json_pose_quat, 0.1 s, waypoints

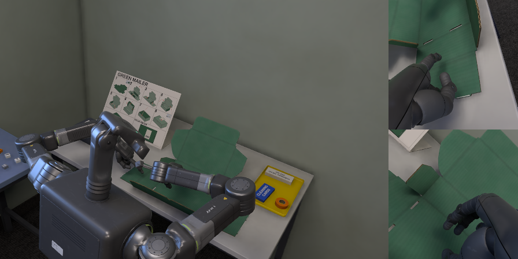R 484 77 78, 24 6 -97, 94 24 25, 28, tips 12 24 121, 26 65 127, 4 68 128, -10 40 65, -22 39 59. L 453 341 22, -5 11 -99, -44 89 12, 0, tips 31 -83 87, 27 -144 96, 6 -40 64, -10 -38 59, -21 -38 55. Base. Camera -412 -587 1016, 72 47 -52, 60 -80 10
{"right": {"position": [0.484, 0.077, 0.078], "rotation": [0.077, 0.606, 0.785, 0.100], "gripper": 0.028, "thumb": [0.012, 0.024, 0.121], "index": [0.026, 0.065, 0.127], "middle": [0.004, 0.068, 0.128], "ring": [-0.010, 0.040, 0.065], "little": [-0.022, 0.039, 0.059]}, "left": {"position": [0.453, 0.341, 0.022], "rotation": [0.013, 0.228, -0.972, -0.060], "gripper": 0.000, "thumb": [0.031, -0.083, 0.087], "index": [0.027, -0.144, 0.096], "middle": [0.006, -0.040, 0.064], "ring": [-0.010, -0.038, 0.059], "little": [-0.021, -0.038, 0.055]}, "base": [0.000, 0.000, 0.000]}

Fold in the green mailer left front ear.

{"right": {"position": [0.461, 0.069, 0.097], "rotation": [0.073, 0.634, 0.764, 0.090], "gripper": 0.030, "thumb": [0.014, 0.023, 0.122], "index": [0.025, 0.067, 0.126], "middle": [0.006, 0.068, 0.127], "ring": [-0.010, 0.040, 0.066], "little": [-0.021, 0.039, 0.060]}, "left": {"position": [0.403, 0.350, 0.021], "rotation": [0.015, 0.224, -0.973, -0.061], "thumb": [0.031, -0.083, 0.086], "index": [0.027, -0.143, 0.097], "middle": [0.006, -0.039, 0.065]}, "base": [0.000, 0.000, -0.001]}
